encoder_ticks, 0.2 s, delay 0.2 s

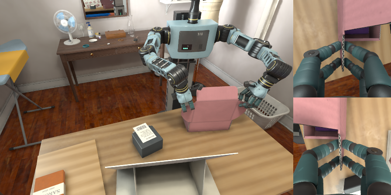R joints 83 22 -71 49 95 -94 26, 600 -139 964, -10 34 -93, 99 3 -10, 0, tips 19 -8 128, 19 5 127, -19 6 128, -19 -7 128. L joints 84 24 -74 50 97 -93 26, 599 146 965, -10 -34 -93, -99 2 10, 0, tips 19 6 131, 19 -7 130, -19 -6 130, -19 6 130. Torso joints 676. Base. Camera 1245 -376 1520, -80 4 -60, 6 100 -2
2987,2301,1244,2606,3125,975,2346,0,19,-8,128,19,5,127,-19,6,128,-19,-7,128,3001,2321,1211,2622,3154,985,2348,0,19,6,131,19,-7,130,-19,-6,130,-19,6,130,676,0,0,2048

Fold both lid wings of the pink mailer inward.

2955,2376,1261,2749,3124,1020,2560,0,19,6,121,19,-14,115,-19,-16,114,-19,15,114,2975,2393,1225,2756,3153,1029,2561,0,19,-15,118,19,23,110,-19,23,111,-19,-22,111,676,0,0,2048
